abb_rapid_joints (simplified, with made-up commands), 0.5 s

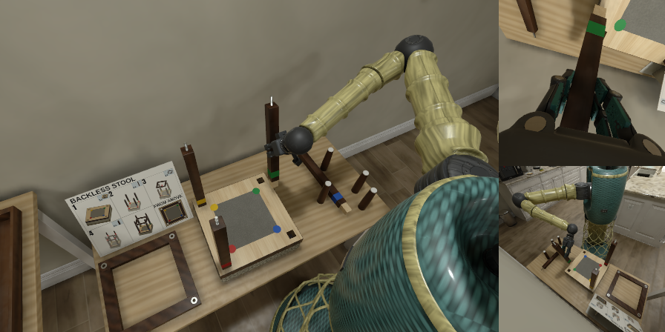R joints 98 69 62 140 41 87 -69, 574 -339 365, 49 -32 -81, 54 84 0, 38. Torso joints 627. Base. Camera 277 291 1181, 33 -50 -80, -83 -56 1
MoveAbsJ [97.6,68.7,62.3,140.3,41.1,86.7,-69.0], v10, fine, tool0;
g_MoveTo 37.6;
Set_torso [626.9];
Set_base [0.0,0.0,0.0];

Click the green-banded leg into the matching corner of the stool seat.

MoveAbsJ [94.2,61.9,59.7,138.4,27.0,92.0,-62.4], v100, fine, tool0;
g_MoveTo 27.8;
Set_torso [626.1];
Set_base [0.1,0.0,0.0];
